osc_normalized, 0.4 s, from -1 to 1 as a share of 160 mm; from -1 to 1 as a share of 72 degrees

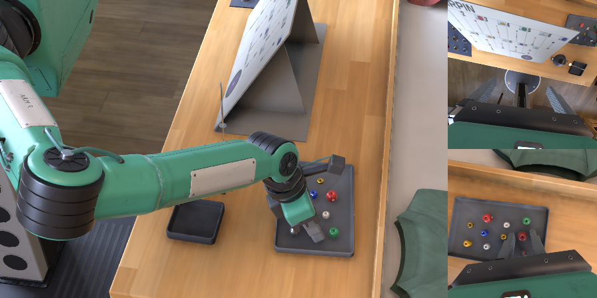R 639 -294 872, 38 13 -92, 34 -94 0, 33. L 420 80 1219, 0 0 -100, 0 -100 0, 110. Camera 653 -1160 1901, -14 70 -70, 99 16 -3

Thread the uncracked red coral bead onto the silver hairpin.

[0.000, -0.002, -0.001, 0.000, 0.000, 0.000, 0.75, 0.000, 0.000, 0.000, 0.000, 0.000, 0.000, -1.00]
